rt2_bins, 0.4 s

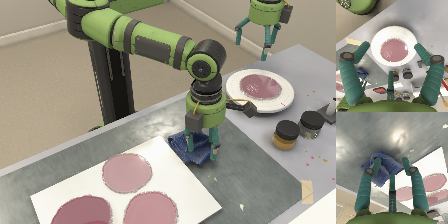R 640 -82 895, 10 1 -100, 99 -9 10, 54. L 488 216 982, 0 0 -100, 0 100 0, 102. Camera 997 -416 1451, -62 40 -68, 54 84 0

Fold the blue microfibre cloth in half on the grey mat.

0 132 128 137 128 125 128 119 128 128 128 128 128 128 0
